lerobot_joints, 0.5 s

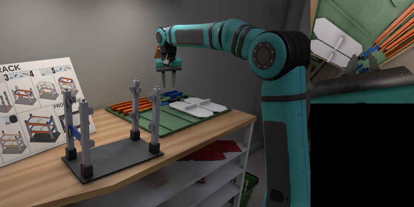R joints 40 11 85 -9 79 24, 603 -490 127, -1 -18 -98, 88 46 -10, 32. Camera 220 653 446, 34 -88 -33, -93 -38 4
{"j1.pos": 39.6, "j2.pos": 10.6, "j3.pos": 84.7, "j4.pos": -8.6, "j5.pos": 78.6, "j6.pos": 23.9, "grip.pos": 29}

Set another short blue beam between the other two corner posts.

{"j1.pos": 41.0, "j2.pos": 14.4, "j3.pos": 83.6, "j4.pos": -4.1, "j5.pos": 78.7, "j6.pos": -42.0, "grip.pos": 29}
